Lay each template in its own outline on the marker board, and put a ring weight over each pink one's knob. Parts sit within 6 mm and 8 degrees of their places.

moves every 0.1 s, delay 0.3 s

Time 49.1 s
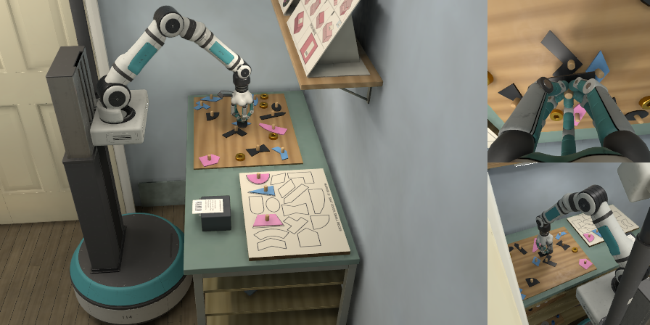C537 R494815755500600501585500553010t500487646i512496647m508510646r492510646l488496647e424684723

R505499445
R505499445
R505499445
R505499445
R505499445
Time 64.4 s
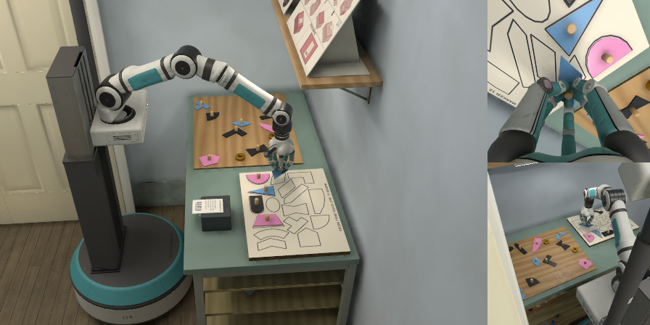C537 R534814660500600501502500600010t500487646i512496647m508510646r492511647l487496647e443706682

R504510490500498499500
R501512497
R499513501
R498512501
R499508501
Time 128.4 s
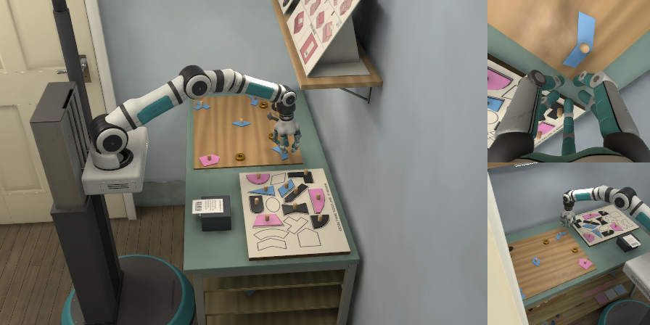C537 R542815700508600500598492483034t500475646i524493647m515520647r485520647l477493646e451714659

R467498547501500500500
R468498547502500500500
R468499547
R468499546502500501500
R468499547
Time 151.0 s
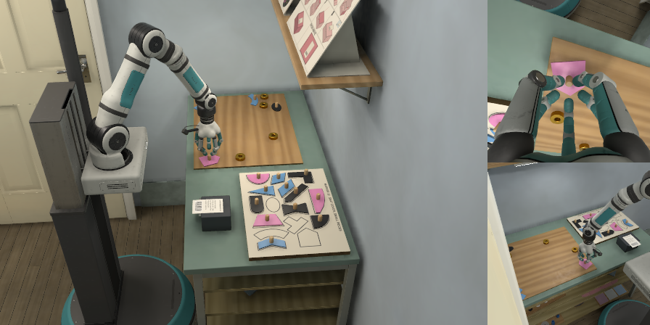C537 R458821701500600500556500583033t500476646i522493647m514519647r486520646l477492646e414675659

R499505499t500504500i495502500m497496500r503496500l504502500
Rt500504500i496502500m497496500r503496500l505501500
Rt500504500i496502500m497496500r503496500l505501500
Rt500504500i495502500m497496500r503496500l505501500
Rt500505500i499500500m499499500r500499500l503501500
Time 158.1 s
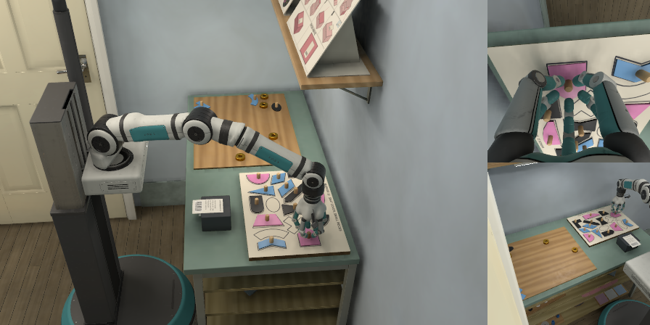C537 R554821579500600500441500581033t500476646i523492647m514520646r486520647l476492647e460724602

R498496533500503499500
R498499543500503499500
R498499550500503499500
R497499553500503499500
R497499553500504499500
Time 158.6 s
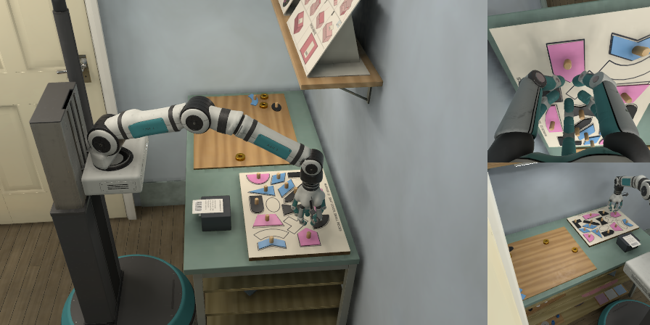C537 R553815590501600500444501583033t500476646i523492647m514520646r486520647l476492647e459716607

R497499553500504499500
R497499553500504499500
R498499552501503498500
R497499552501503499500
R497499552501503499500
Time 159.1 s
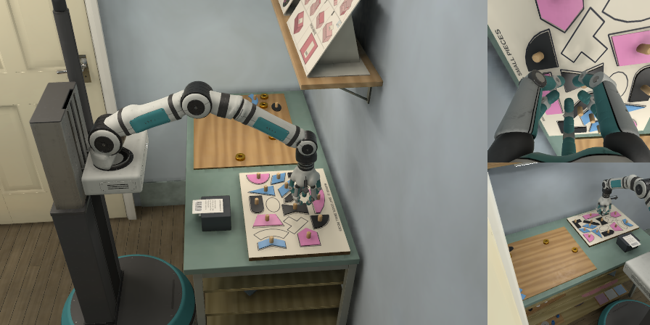C537 R552815617503600499450502586033t500476646i523492647m514520646r486520647l476492647e457710620

R498499552500504499500
R497499552500504499500
R497499552501503498500
R497499552501503498500
R498498552501504499500
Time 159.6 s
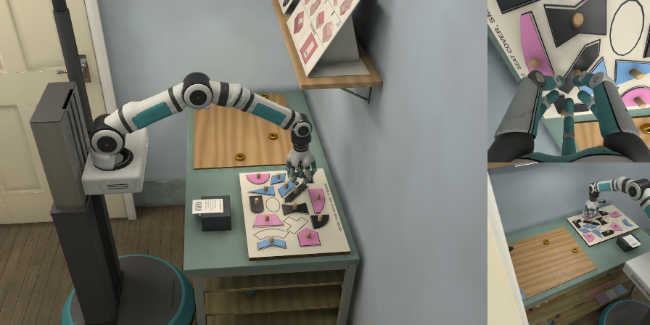C537 R552815646505600499456503590033t500476646i523492647m514520646r486520647l476492647e456709634

R498499552501504499500
R497499552500503499500
R497499552500503498500
R497499551501504498500
R497499545501504499500
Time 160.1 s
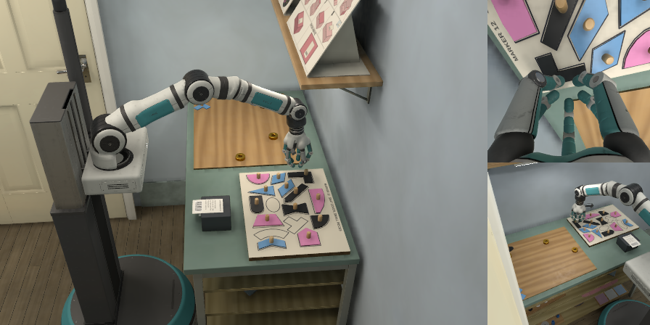C537 R551815675508600499462503592033t500476646i523492647m514520646r486520647l476492647e456714647

R498499537501503499500
R498499527501502499500
R498498518
R498498509
hold
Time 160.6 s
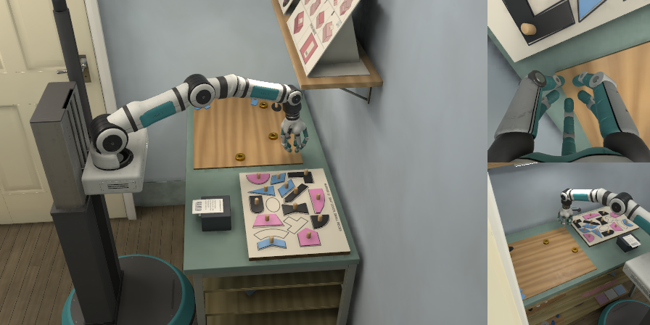C537 R550815701510600499468504595033t500476646i523492647m514520646r486520647l476492647e455725659

hold
hold
hold
hold
R499498498
R499498497
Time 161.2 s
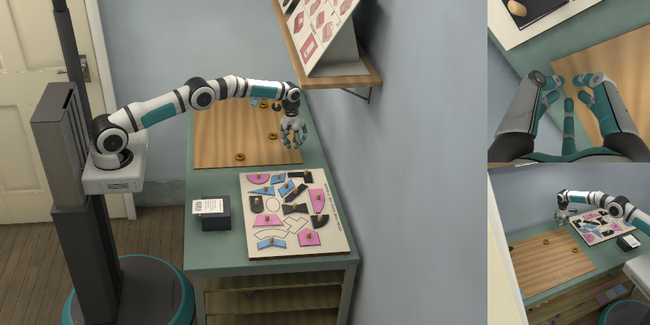C537 R550815706510599499469504595033t500476646i523492647m514520646r486520647l476492647e454728661

hold
R499499498500501500500
R499499499
hold
B500504500
B500512500
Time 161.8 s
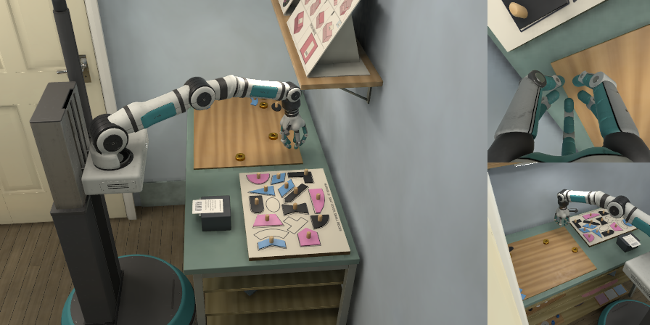C537 R550815705510599499470504595033t500476646i523492647m514520646r486520647l476492647e455728661

B499520500
B498528500
B498536501
B498543501
B498548501
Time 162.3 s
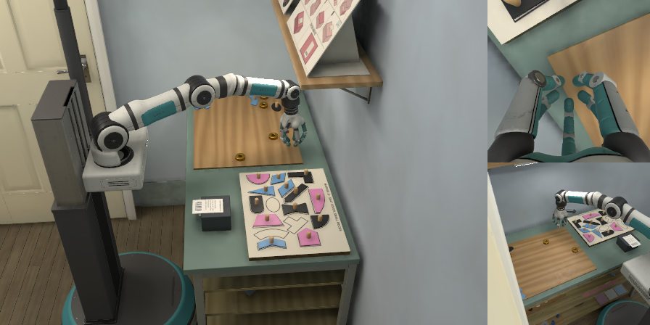C537 R549815711510600499470504595033t500476646i523492647m514520646r486520647l476492647e454729666

B498553500
B498558500
B498561501
B497564501
B497565501
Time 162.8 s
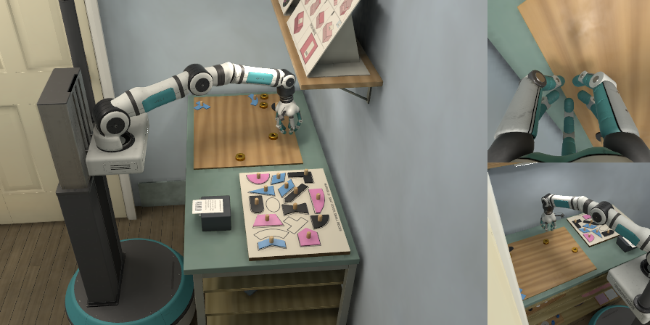C537 R546815737510599499469504595033t500476646i523492647m514520646r486520647l476492647e451729689

B497565501
B497564501
B497563500
B498560500
B498556501
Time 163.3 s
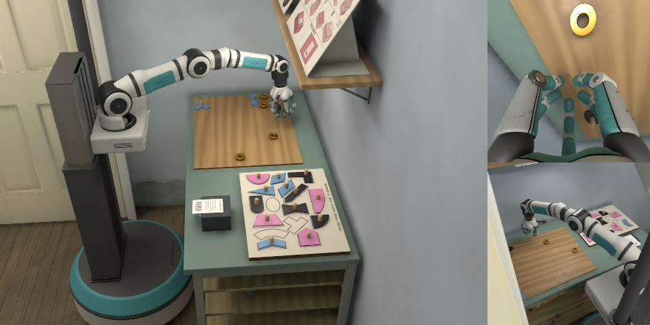C537 R542815772510599499469504595033t500476646i523492647m514520646r486520647l476492647e447728724

B498551501
B498545501
B498538501
B498531500
B499524500
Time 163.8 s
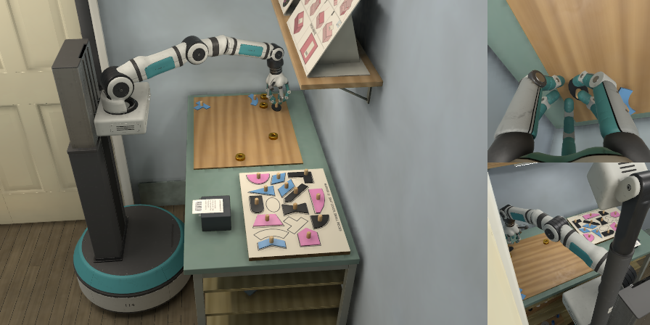C537 R538815802510599499469504595033t500476646i523492647m514520646r486520647l476492647e443728755

B499516500
B500508500
hold
hold
hold
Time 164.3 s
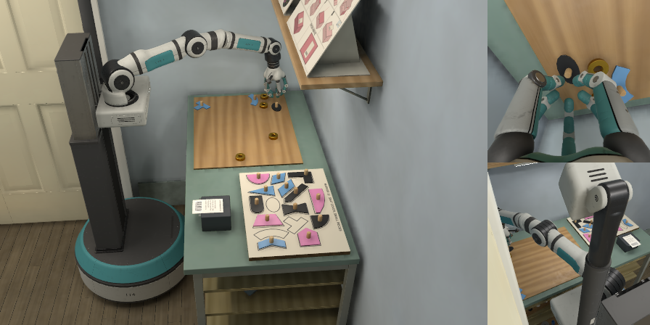C537 R536815816510599499469504595033t500476646i523492647m514520646r486520647l476492647e441728770

hold
hold
hold
hold
hold
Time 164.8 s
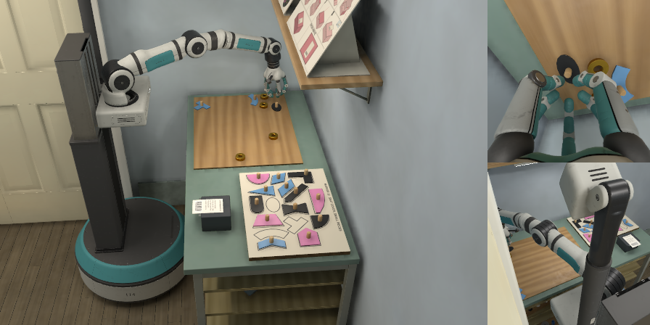C537 R536815816510599499469504595033t500476646i523492647m514520646r486520647l476492647e441728771

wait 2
R500505496
R501511494
R502518492
R502521493t500501500i498501500m499499500r501498500l502501500
R500521496t500504500i495502500m498496500r503496500l505502500
R499517499l505502500
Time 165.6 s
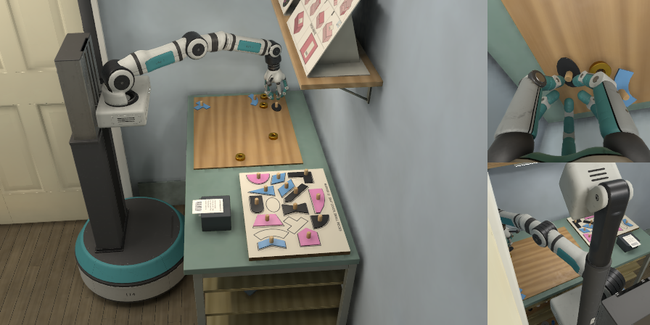C537 R537818814510599499469504595033t500476646i523492647m514520646r486520647l476492647e442730771

R499511499t500504500i495502500m497496500r503495500l505502500
R499506499t500504500i494502500m497496500r503495500l506502500
R499502499t500504500m497496500r503495499l506502499
Rt500504500i494502499m497496500r503495499l506502499
Rt500504501i494502500m497496500r503496500l506502500
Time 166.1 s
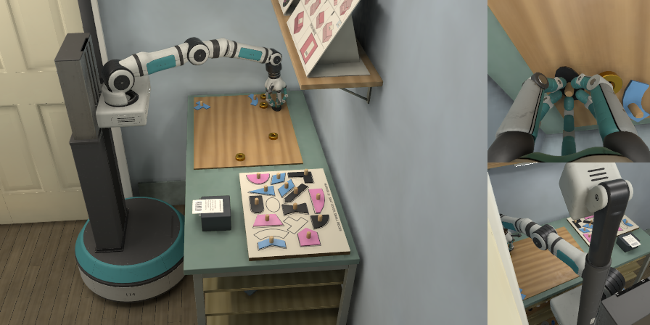C537 R538828813510600499469504595024t500480646i518494647m512516647r489515647l481494647e443737770

Rt500504500i499500499m497496500r501500500
Rt500505500i499500499m500499500r500501500l500500499
Rt500502499i495501498m498498499r502498499l504501498
Rt500513492i478507487m488484487r513482487l521507486
Rt500524483i464512472m479471472r522470472l535511472
